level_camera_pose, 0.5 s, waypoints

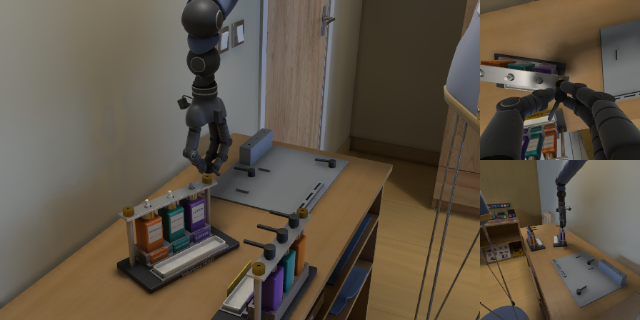R -76 624 1286, 2 100 2, 67 -3 74, 9, tips 0 -19 175, 15 10 177, -15 16 177. Base. Camera 841, 0 43 90, 100 -1 0
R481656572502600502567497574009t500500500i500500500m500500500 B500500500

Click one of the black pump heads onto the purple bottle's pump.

R475658563502600501542498591000t500518492i500486494m500484493
